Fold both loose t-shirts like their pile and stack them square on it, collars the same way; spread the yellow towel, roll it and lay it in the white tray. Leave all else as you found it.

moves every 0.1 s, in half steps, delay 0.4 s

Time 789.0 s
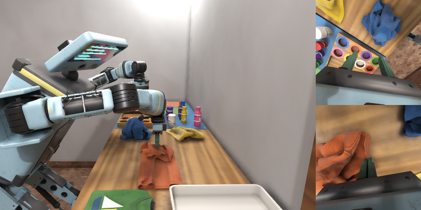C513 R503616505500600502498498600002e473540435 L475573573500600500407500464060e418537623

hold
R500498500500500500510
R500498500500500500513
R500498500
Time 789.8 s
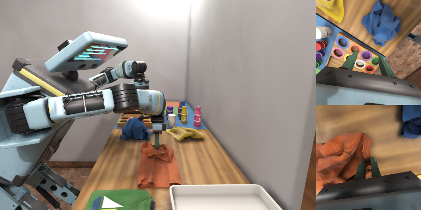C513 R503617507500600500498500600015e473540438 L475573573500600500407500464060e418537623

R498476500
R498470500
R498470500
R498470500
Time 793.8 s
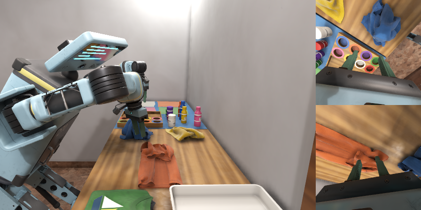C513 R484592480517598507433506574040e467524401 L475573573500600500407500464060e418537623

R515508492495468505500
R515508494493468505500
R515510494493466507500
R513510494493466507500e505508509
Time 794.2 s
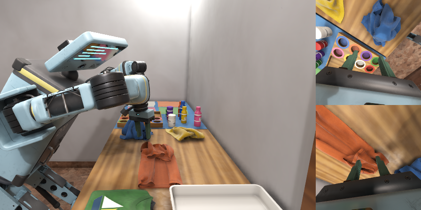C513 R488594478510599506417505555043e468527400 L475573573500600500407500464060e418537623

R513512494495466507503e504506511
R513512494495468507500
R511514496495474503500
R510516498498482500500
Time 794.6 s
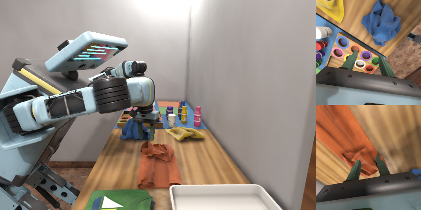C513 R491596477504600503405503532043e470531401 L475573573500600500407500464060e418537623

R510522498500486500500
R509526497500486500500
R507530497500484500500
R506528499500486500500
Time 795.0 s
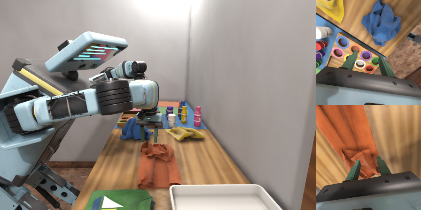C513 R494599476500600500401500511046e471533403 L475573573500600500407500464060e418537623

R504518499500492500500
R502506500
hold
hold
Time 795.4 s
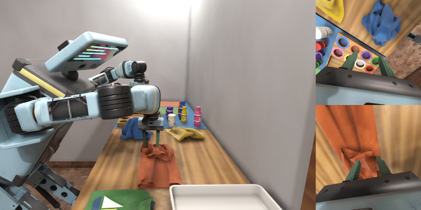C513 R496605475500600500400500500046e472536403 L475573573500600500407500464060e418537623

R502510500500500500497
R502520500
R502524498
R504524499
R504524501
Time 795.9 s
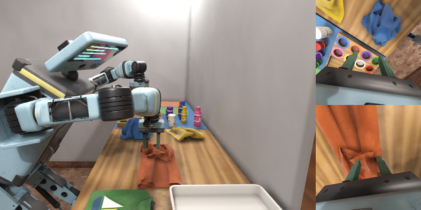C513 R496606475500600500400500498046e472538403 L475573573500600500407500464060e418537623

R504522501
R502514500
hold
hold
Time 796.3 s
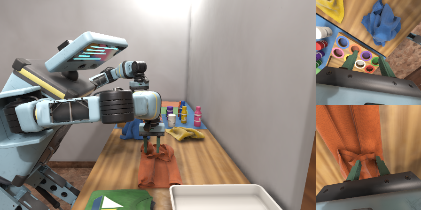C513 R497611475500600500400500498043e472540403 L475573573500600500407500464060e418537623

R500498500500500500491
hold
R500500500
hold
R500500500500500500491
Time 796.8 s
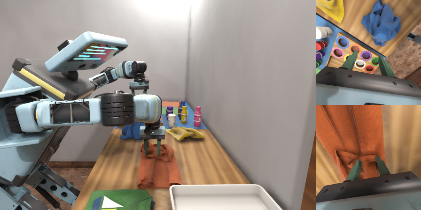C513 R497614475500600500400500498043e473542404 L475573573500600500407500464060e418537623

hold
hold
hold
R500500500500500500494
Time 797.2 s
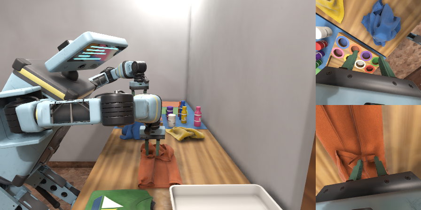C513 R497614475500600500400500498034e473542404 L475573573500600500407500464060e418537623

hold
hold
hold
R500500500500500500493
hold
